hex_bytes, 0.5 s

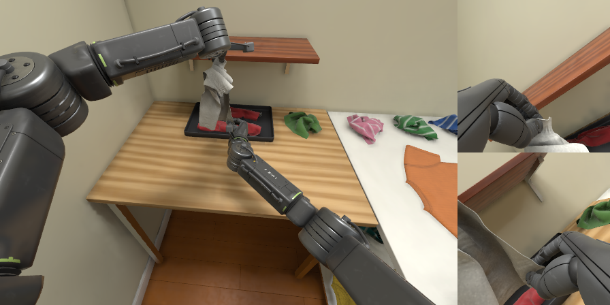R 0 431 593, -61 18 77, 78 0 62, 0, tips 13 42 100, 16 49 105, 3 47 104, -11 44 102, -23 46 92. L -20 210 591, 5 88 48, 6 48 -88, 0, tips 14 -40 101, 16 -48 105, 3 -47 104, -10 -43 102, -23 -45 92. Base. Head 6 45. Camera 1452, 0 70 71, 100 0 0

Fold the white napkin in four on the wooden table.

800800800800800800FFF7FB80F7F28077F27F78067F37FE8007E78007FE7EE800800800800800800800FFF800800800800800800800800800800800800800800800800800800800800
